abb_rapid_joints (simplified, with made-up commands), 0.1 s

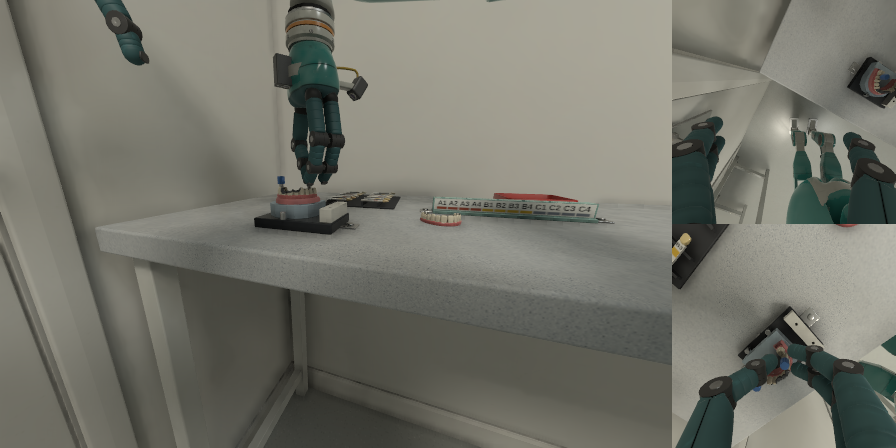R joints 126 43 -76 90 103 -93 -131, 508 -11 74, 0 1 -100, -91 -42 0, 12, tips 0 -15 145, 12 12 145, -12 15 147. L joints 161 -17 110 106 62 100 -147, 452 231 193, 0 0 -100, 0 -100 0, 126, tips 0 75 145, 12 -74 147, -12 -74 147. Torso joints 368. Base. Camera 186 -10 81, 96 -10 -24, -11 -99 0
T_ROB_R: MoveAbsJ [125.7,43.4,-75.8,89.6,102.7,-92.8,-130.5], v10, fine, tool0;
T_ROB_R: g_MoveTo 11.6;
T_ROB_R: Set_thumb [0.0,-15.4,145.3];
T_ROB_R: Set_index [11.5,11.9,145.5];
T_ROB_R: Set_middle [-11.5,14.8,146.7];
T_ROB_L: MoveAbsJ [161.4,-16.9,109.8,106.5,61.9,100.3,-146.7], v10, fine, tool0;
T_ROB_L: g_MoveTo 126.1;
T_ROB_L: Set_thumb [0.0,75.1,145.5];
T_ROB_L: Set_index [11.5,-74.1,146.5];
T_ROB_L: Set_middle [-11.5,-74.1,146.5];
Set_torso [368.4];
Set_base [0.0,0.0,0.0];

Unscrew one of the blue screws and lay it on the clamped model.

T_ROB_R: MoveAbsJ [127.7,44.2,-77.9,90.3,104.5,-91.4,-101.5], v100, fine, tool0;
T_ROB_R: g_MoveTo 12.5;
T_ROB_R: Set_thumb [0.0,-15.3,145.1];
T_ROB_R: Set_index [11.5,13.8,146.3];
T_ROB_R: Set_middle [-11.5,14.7,145.9];
T_ROB_L: MoveAbsJ [161.9,-16.7,109.8,106.3,61.5,100.4,-146.5], v20, fine, tool0;
Set_torso [365.8];
Set_base [-0.1,0.2,0.0];
